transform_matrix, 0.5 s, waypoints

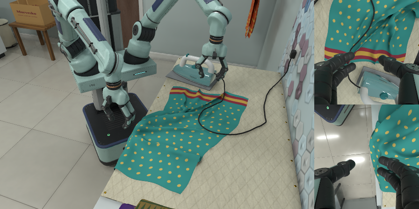R 644 -160 799, 2 0 -100, 81 59 1, 56, tips 0 -40 177, 15 38 178, -15 39 178. L 620 338 880, 0 0 -100, -56 -83 0, 56, tips 0 40 176, 15 -38 178, -15 -39 178. Camera 1409 -350 1492, -70 35 -62, 45 89 -1
right matrix: -0.589 0.808 0.016 0.644 0.808 0.589 0.000 -0.160 -0.010 0.013 -1.000 0.799; gripper: 0.056; thumb: 0.000 -0.040 0.177; index: 0.015 0.038 0.178; middle: -0.015 0.039 0.178
left matrix: 0.827 -0.562 -0.004 0.620 -0.562 -0.827 -0.002 0.338 -0.003 0.004 -1.000 0.880; gripper: 0.056; thumb: 0.000 0.040 0.176; index: 0.015 -0.038 0.178; middle: -0.015 -0.039 0.178

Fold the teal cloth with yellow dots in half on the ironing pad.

right matrix: -0.704 0.707 0.064 0.805 0.709 0.706 0.001 -0.176 -0.045 0.046 -0.998 0.815; thumb: 0.000 -0.041 0.177; index: 0.015 0.039 0.178; middle: -0.015 0.038 0.178
left matrix: 0.818 -0.576 -0.005 0.618 -0.576 -0.818 -0.002 0.340 -0.003 0.005 -1.000 0.873; thumb: 0.000 0.041 0.176; index: 0.015 -0.039 0.178; middle: -0.015 -0.040 0.178
